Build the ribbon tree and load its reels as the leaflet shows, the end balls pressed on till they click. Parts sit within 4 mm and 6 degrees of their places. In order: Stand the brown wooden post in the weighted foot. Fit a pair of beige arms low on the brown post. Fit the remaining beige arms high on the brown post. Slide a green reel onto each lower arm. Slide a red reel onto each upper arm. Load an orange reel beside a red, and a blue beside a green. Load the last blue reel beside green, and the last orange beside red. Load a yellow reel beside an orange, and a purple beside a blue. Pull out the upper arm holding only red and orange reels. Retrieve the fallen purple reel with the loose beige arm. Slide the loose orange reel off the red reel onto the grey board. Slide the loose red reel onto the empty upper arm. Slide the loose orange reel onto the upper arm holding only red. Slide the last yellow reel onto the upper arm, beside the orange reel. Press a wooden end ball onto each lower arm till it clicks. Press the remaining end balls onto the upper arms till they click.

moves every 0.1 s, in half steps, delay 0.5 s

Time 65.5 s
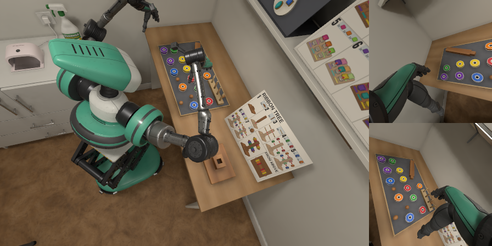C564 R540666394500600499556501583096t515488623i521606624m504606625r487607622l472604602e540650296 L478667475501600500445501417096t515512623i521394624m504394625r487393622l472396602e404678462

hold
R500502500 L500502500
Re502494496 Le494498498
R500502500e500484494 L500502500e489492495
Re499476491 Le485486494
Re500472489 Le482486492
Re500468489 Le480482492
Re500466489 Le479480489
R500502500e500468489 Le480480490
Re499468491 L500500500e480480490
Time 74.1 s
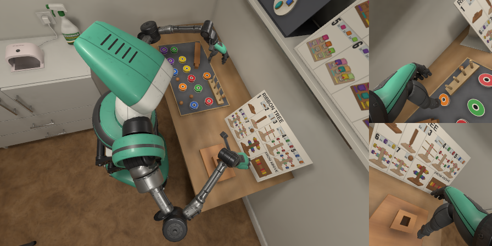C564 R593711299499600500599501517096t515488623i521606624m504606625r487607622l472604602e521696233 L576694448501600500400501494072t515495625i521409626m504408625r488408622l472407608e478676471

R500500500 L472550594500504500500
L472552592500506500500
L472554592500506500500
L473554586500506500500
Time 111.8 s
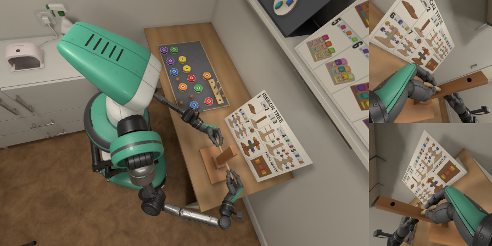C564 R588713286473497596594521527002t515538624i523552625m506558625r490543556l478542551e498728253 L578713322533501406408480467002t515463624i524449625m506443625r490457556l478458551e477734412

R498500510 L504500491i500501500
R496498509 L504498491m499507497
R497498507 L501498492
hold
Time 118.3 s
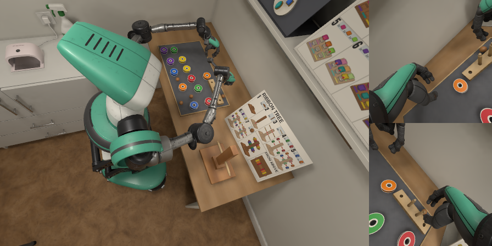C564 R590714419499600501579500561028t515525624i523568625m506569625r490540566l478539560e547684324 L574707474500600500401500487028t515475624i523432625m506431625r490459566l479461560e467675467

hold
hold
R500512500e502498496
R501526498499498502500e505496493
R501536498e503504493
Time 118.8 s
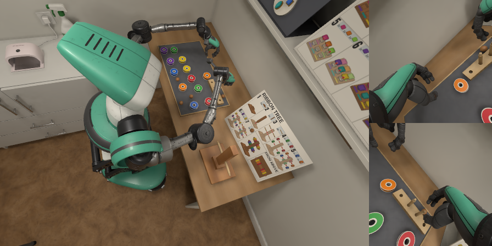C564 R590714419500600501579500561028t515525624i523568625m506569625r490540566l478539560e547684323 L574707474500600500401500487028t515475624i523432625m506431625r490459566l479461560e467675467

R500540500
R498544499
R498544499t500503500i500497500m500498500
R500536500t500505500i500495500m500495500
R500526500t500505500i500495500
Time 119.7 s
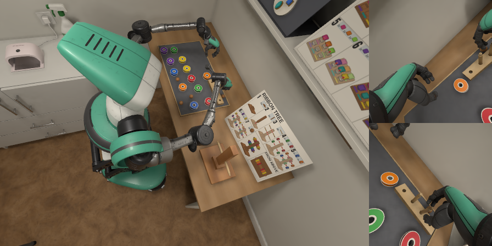C564 R590726419499600500579501562027t515526624i523568625m506568625r490540566l478539560e547687322 L574707474500600500401500487028t515475624i523432625m506431625r490459566l479461560e467675467

Rt500504500i500495500m500495500
Rt500504500i500494500m500495500
Rt499500500i500494500m500499500
Rt500504499i500498499m500499499
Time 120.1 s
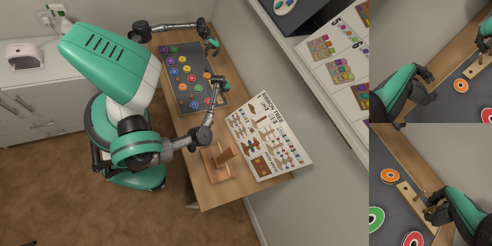C564 R590730419499600500579501562015t515532624i523561626m506562625r490540566l478539560e546689322 L574707474500600500401500487028t515475624i523432625m506431625r490459566l479461560e467675467

Rt501509497i499498498m500497498r500500498l501501498
R500498500t502512496i499498498m500495498r500500497
R500482500t501508497m500496498r500500497l501501497
R500466500t501508498i499496499m500495498r500500497
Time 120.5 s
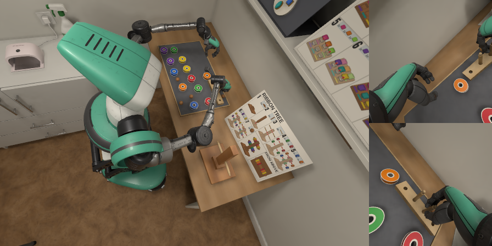C564 R590730419499600501579501562006t515535625i524555626m506556626r490540566l478539560e546689322 L574707474500600500401500487028t515475624i523432625m506431625r490459566l479461560e467675467

R498454499r500500497l500500498 L500500496
R499448497502502501500r500500497l500500498 L502502490
R502432496507504505500r500500497l500500498 L505502483
R502414496512504507500m499494497r500501497l500501498e510466491 L507502477
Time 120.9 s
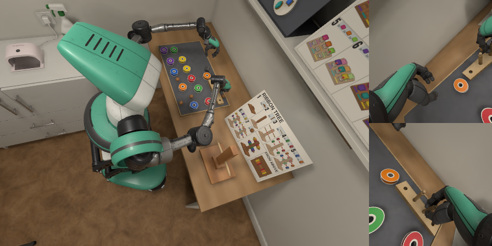C564 R590730419499600500579501562004t515537624i524554625m506556625r490540564l479539558e546689322 L574707474500600500401500487028t515475624i523432625m506431625r490459566l479461560e467675467

R502400496515504511500t500509497i499495498l500501498e510462491 L507504473
R502392494517506511500r500501498l500501498e509460495 L509504467
R502392496517506511500r500501498l500501498e507460499 L512508462
R502390496517506511500 L513506458
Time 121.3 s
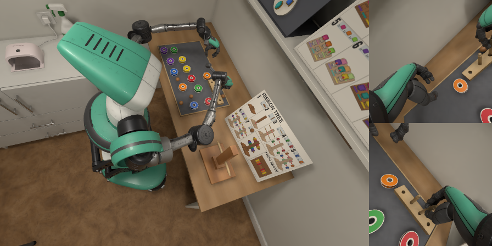C564 R590721419499600501579500561004t516537624i524554626m507556625r490540561l479540555e547685322 L574707473500600500401500487028t515475624i523432625m506431625r490459566l479461560e467675467

R502392496517506511500t501510497r500501499 L512508455
R502388496517506511500r499502499 L512506455
R501390492519506512500 L513508453
R500400489517504511500e499450497 L511506457
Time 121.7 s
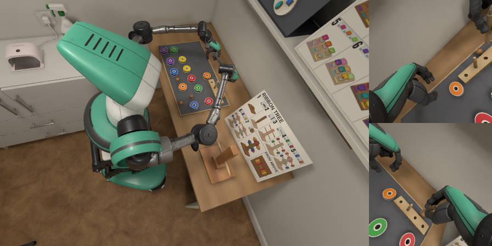C564 R590700418492599512581499558003t515537624i524554625m506556625r490541558l478541553e549678320 L576708467500600500401500487028t515475624i523432625m506431625r490459566l479461560e469675467

R500438494510502506500m500494497e499464493 L507504473
R501478498t501511496
R500498500
hold
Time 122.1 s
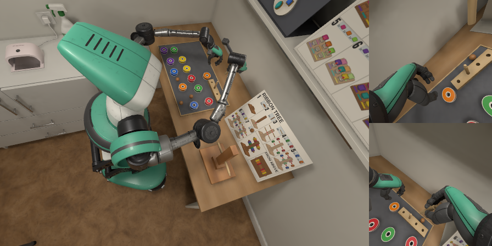C564 R590676418484596525584499554003t515537624i524553625m506556625r490542556l478542551e550668321 L579710458500600500401500487028t515475624i523432625m506431625r490459566l479461560e472676466

R500494494502502501500 L502500496
R500466468510504506500 L506502481
R502440438519506512500 L511504463
R503448410522506514500 L514506452
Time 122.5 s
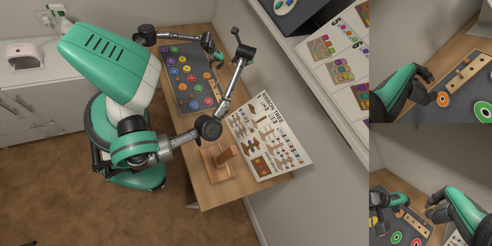C564 R590662417480592533585500552003t515537624i524553625m506556625r490543556l478542551e549661321 L580711452500600500401500487028t515475624i523432625m506431625r490459566l479461560e474677465

R501474394521506513500 L514508452502498501500
R499494387519506512500 L512508455
R497500386516506513500e508552402 L512506460500500500500e522498490
R497504386516504513500 L511506463
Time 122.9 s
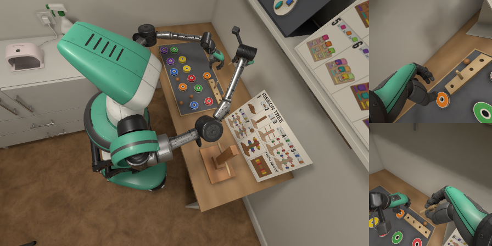C564 R590659415479591536586500551003t515537624i524554625m506556625r490543556l478542551e550661319 L581711451500600500401500487028t515475624i523432625m506431625r490459566l479461560e475677465

R497502386516504513500 L509504467
R499504387516504513500 L507506473
R499504387517504511500 L505504478
R499504387517504511500 L504502486
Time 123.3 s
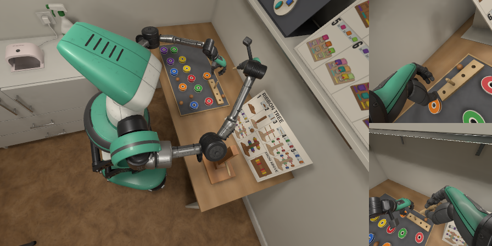C564 R591651394473581552589500546003t515537624i524554625m506556625r490543556l478542551e555670301 L584713441500600501401500486028t515475624i523432625m506431625r490459566l479461560e480679462

R497504386516504513500 L501500492
R497504386516504513500 L500500496
R497504386517504511500
R499504387517504511500
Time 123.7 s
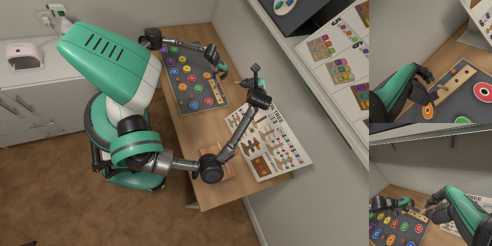C564 R590651370469571563591502542003t515537624i524554625m506556625r490543556l478542551e554681281 L587714434500600500401500486028t515475624i523432625m506431625r490459566l479461560e483679460

R499504387517504511500
R499504387517504511500
R499504387516504513500
R499504387516504513500
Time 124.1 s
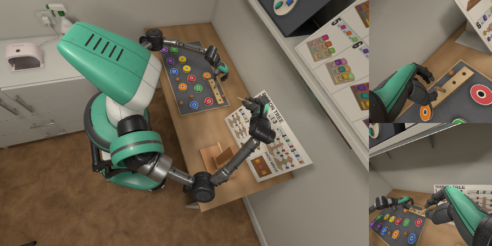C564 R590652346466560573592505539003t515537624i524554625m506556625r490543556l478542551e547690264 L587715431500600500401500486028t515475624i523432625m506431625r490459566l479461560e485679460

R497506388517506511500
R499512389519506512500
R500524392521504513500
R498550406520504515500
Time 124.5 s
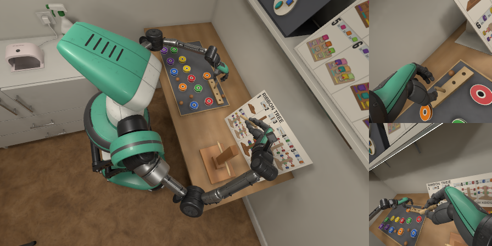C564 R590652322465547581593507536003t515537624i524554625m506556625r490543556l478542551e537696251 L587715431500600500401500486028t515475624i523432625m506431625r490459566l479461560e485679460

R498578428522506516500
R499600456522506514500
R500610480519506512500
R500610496516504513500
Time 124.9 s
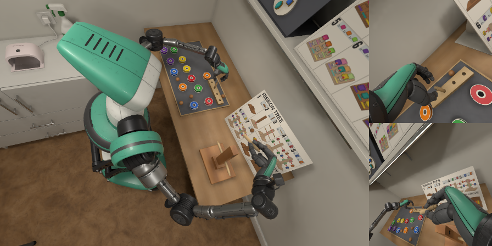C564 R590653298466532588594511532002t515538624i524554625m506556625r490543556l478542551e529700245 L587715431500600500401500486028t515475624i523432625m506431625r490459566l479461560e485679460

R498600499515504511500
R497576501510504506500
R497548501507502505500
R500524500
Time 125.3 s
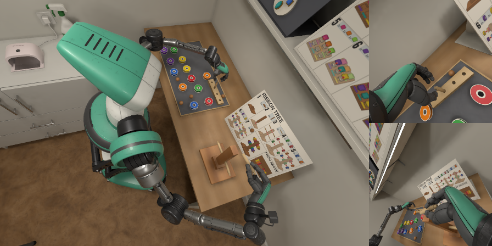C564 R590667282468514594594516530002t515538624i524554625m506556625r490543556l478542551e520712247 L587715431500600500401500486028t515475624i523432625m506431625r490459566l479461560e485679460

Rt501510497i498495498m500493497
hold
hold
hold
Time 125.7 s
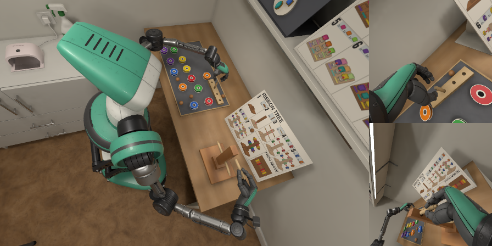C564 R590687282471501596594520528002t515538624i524554625m506556625r490543556l478542551e511724253 L587715431500600500401500486028t515475624i523432625m506431625r490459566l479461560e485679460

L498514499
R497498501 L498532499498498499500
R497496501498502499500 L498544499
L498548499t500498500i500501500m500503500
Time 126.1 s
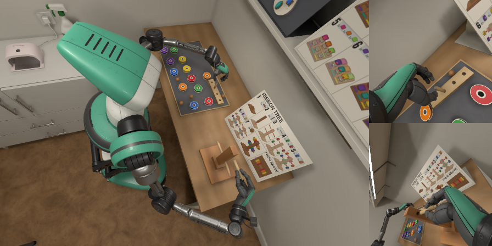C564 R590690282471499596594521528003t515537624i523554625m506556625r490543556l478542551e510725254 L587715431500600500401500486028t515475624i523432625m506431625r490459566l479461560e485679460

R498498499500502500500 L500544500t500496500i500504500m500505500
R498498499500502500500 L500534500m500505500
R498496499500502500500 L500518500t500496500i500504500m500505500
R496496498500502500500 Lt500497500i500504500m500505500
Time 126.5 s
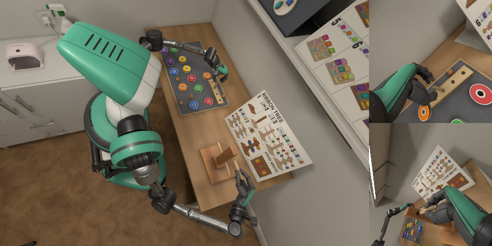C564 R590690282471500596594521528003t515537624i523554625m506556625r490543556l478542551e510725254 L587718431500600500401500486028t515475624i523432625m506431625r490459566l479461560e484680460

R496498498498502499500 Lt500497500i500504500m500505500
R497498501498502499500 Lt500497500i500504500m500505500
Lt500497500i500504500m500505500
R498498499 Lt500496500i500504500m500505500
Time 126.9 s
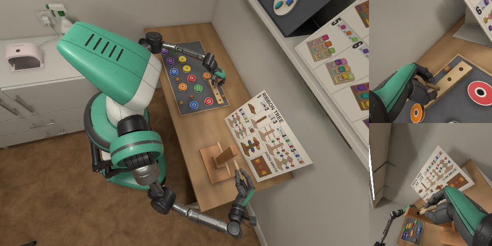C564 R589689282473500596594521527003t515537624i523554625m506556625r490543556l478542551e509725254 L587727431500600499401500485022t515472624i523435625m506436625r490459566l479461560e483684459

R498498499500502500500 Lt499496500i500504500m500505499
Lt499496500i500504500m500505499
Lt500499500i500501500m500501500
L500496500t501494498i499502499m500501499r500500499l500500499
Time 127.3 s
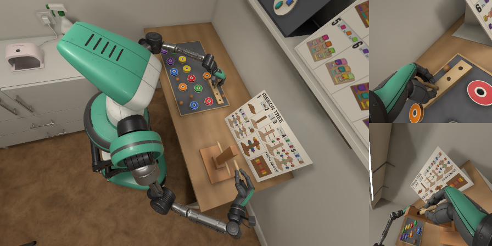C564 R589689282474501597595521525003t515537624i523554625m506556625r490543556l478542551e508725254 L587728431500600499401500485012t515468624i523439625m506442626r490459566l479461560e483684459

L500484500t501490496i499504498m500503498r500500497l500500497
L498468499t501489496i499505498m500504498e500482504
L499458493496500498500i499507498m500505498r500500497l501500497
R498498499 L498456484492500499500r500500497
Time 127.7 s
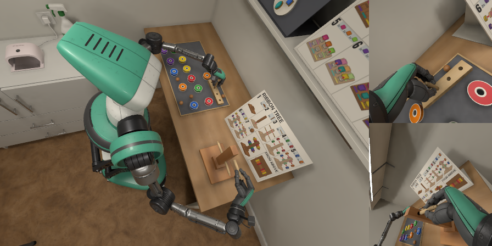C564 R589689282475501597595521524003t515537624i523554625m506556625r490543556l478542551e508726254 L587728431500600499401500485005t515465625i524443626m506447625r490459566l479461560e483684459

L495464461481498499500i498508497m500502499l501499498
L491470438471494497500t501493498m500499500r500500497l500499498
L491474427467494497500t501495499i498507498m500498501l500500498
L491474423465494496500r500499497l500500498
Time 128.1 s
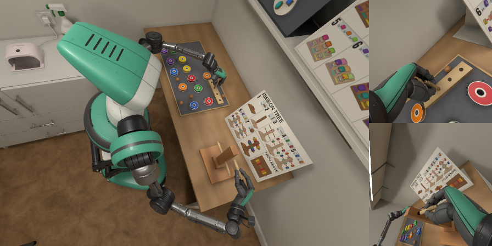C564 R589689282475501597595521524003t515537624i523554625m506556625r490543556l478542551e508726254 L587725431500600499401500485002t515463623i524443625m506448625r490459563l479461557e483683460

L490476420462494497500l500499498
L490474420462494497500i499507497e502510496
L490474420463494495500e502510496
L489476422463494495500r499499499l500499499e502514494
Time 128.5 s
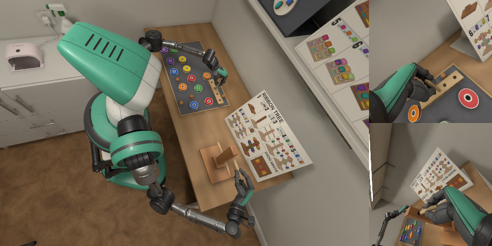C564 R589689282475501597595521524003t515537624i523554625m506556625r490543556l478542551e508726254 L586717422503599486401500483000t515462623i524443626m506451624r490460560l479460555e483682460

L489478422463494495500
L492476421463494495500
L490476420464494498500
L490476420465494496500
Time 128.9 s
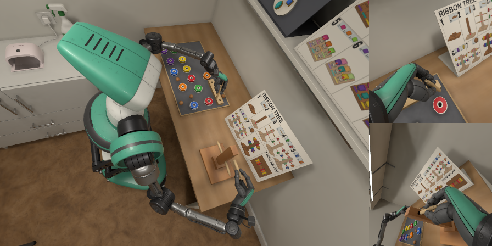C564 R589689282475501597595521524003t515537624i523554625m506556625r490543556l478542551e508726254 L584711404506592460402498479001t515463624i524443626m506450624r490459557l479459552e484684459

L490478420463494495500
L488478419463494495500t502494498i498507497r500499500
L490478420463492495500e513534475
L491478418462492497500m500498501
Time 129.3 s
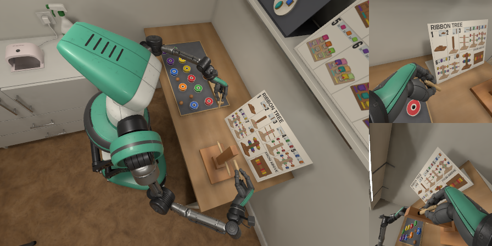C564 R589689282475501597595521524003t515537624i523554625m506556625r490543556l478542551e508726254 L583705386512577437403495476001t515463624i524443625m506450624r490458556l478458551e484688457

L489478417462494497500
L489478417463494495500
L489478417463494495500
Ri500496499m499492497 L490478416463494495500
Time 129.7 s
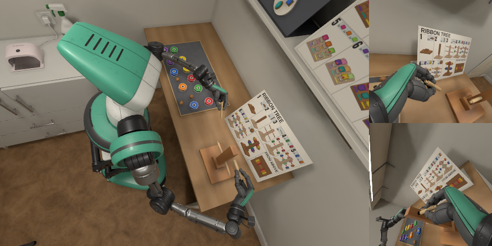C564 R589689282475501597595521524003t515537624i523554625m506556625r490543556l478542551e508726254 L581700368517557420404491473001t515462624i524443625m506450624r490458556l478458551e486695453

L491478418465492496500t502493498i498508498m500500501
L492480425467492495500t502492497i498509497
L494484441474494496500t502491497m500501500e495544433
L495488461482496497500e495526455
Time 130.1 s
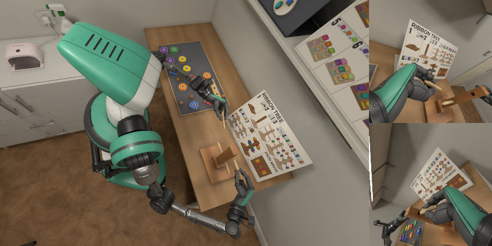C564 R589689282475501597595521524003t515537624i523554625m506556625r490543556l478542551e508726254 L579694349523532408405486472001t515462624i524443625m506449624r490457556l478458551e490705445

L497494481t502493498m501499500r500500499e496514474
L498500495497500501500t502495498i498507497
hold
hold
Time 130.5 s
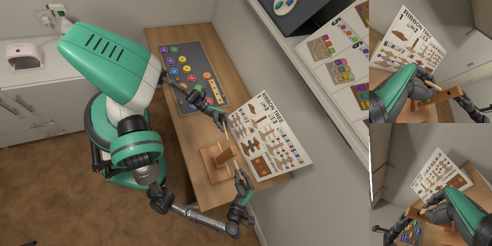C564 R589689282475501597595521524002t516537624i524554626m506555625r490543556l478542551e508726254 L578689332528506404406482471001t515462624i524443625m506450625r490457556l478458551e491719428

Li498507498
hold
hold
hold
